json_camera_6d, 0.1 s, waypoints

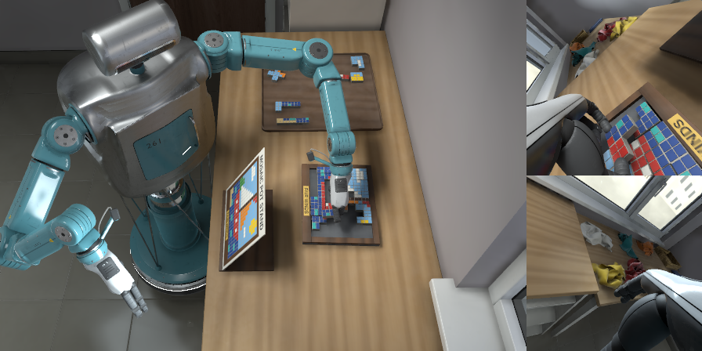R -315 272 1124, 1 58 82, 65 62 -45, 96, tips 15 -12 123, 21 106 124, 4 106 125. L 215 108 1456, 1 57 82, -7 -82 57, 25, tips 16 -19 107, 17 -74 107, 6 -44 63. Base. Camera 1299, -2 -58 -82
{"right": {"position": [-0.315, 0.272, 1.124], "rotation": [0.761, -0.535, 0.366, 0.648, 0.616, -0.447], "gripper": 0.096, "thumb": [0.015, -0.012, 0.123], "index": [0.021, 0.106, 0.124], "middle": [0.004, 0.106, 0.125]}, "left": {"position": [0.215, 0.108, 1.456], "rotation": [-0.998, 0.063, -0.031, -0.069, -0.817, 0.573], "gripper": 0.025, "thumb": [0.016, -0.019, 0.107], "index": [0.017, -0.074, 0.107], "middle": [0.006, -0.044, 0.063]}, "base": [0.000, 0.000, 0.000]}

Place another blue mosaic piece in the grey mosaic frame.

{"right": {"position": [-0.316, 0.271, 1.123], "rotation": [0.761, -0.536, 0.365, 0.648, 0.616, -0.448], "gripper": 0.096, "thumb": [0.015, -0.012, 0.123], "index": [0.021, 0.106, 0.124], "middle": [0.004, 0.106, 0.125]}, "left": {"position": [0.213, 0.126, 1.451], "rotation": [-1.000, 0.002, 0.017, 0.008, -0.816, 0.577], "gripper": 0.011, "thumb": [0.017, -0.029, 0.105], "index": [0.018, -0.064, 0.104], "middle": [0.006, -0.044, 0.063]}, "base": [0.000, 0.000, -0.001]}
